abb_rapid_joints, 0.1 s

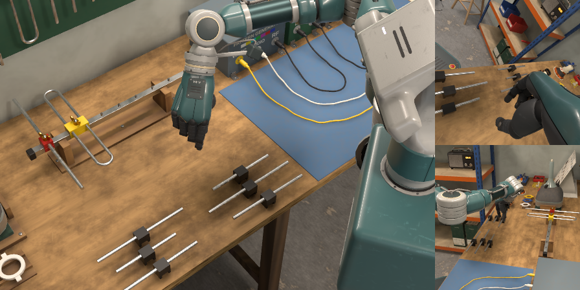R joints 82 75 -87 107 121 -71 -72, 427 -236 139, 1 1 -100, -11 99 0, 17, tips 15 24 125, 15 69 125, 6 43 74, -10 40 66, -22 39 59. Torso joints 616. Base. Camera 145 559 1086, 19 -63 -76, -96 -30 0
MoveAbsJ [81.8,75.0,-86.9,106.9,121.2,-70.8,-71.7], vmax, fine, tool0;
g_MoveTo 17.2;
Set_thumb [15.0,24.1,124.7];
Set_index [15.4,69.1,125.1];
Set_middle [6.2,43.5,73.9];
Set_ring [-9.8,40.0,65.6];
Set_little [-21.7,39.4,59.3];
Set_torso [616.5];
Set_base [0.0,0.0,0.0];

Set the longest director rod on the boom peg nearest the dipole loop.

MoveAbsJ [81.1,75.5,-86.4,109.1,122.5,-76.0,-78.5], vmax, fine, tool0;
g_MoveTo 17.0;
Set_thumb [15.0,23.3,124.7];
Set_index [16.1,68.6,125.0];
Set_middle [6.2,43.7,73.7];
Set_little [-21.6,39.5,59.3];
Set_base [0.0,-0.1,0.0];
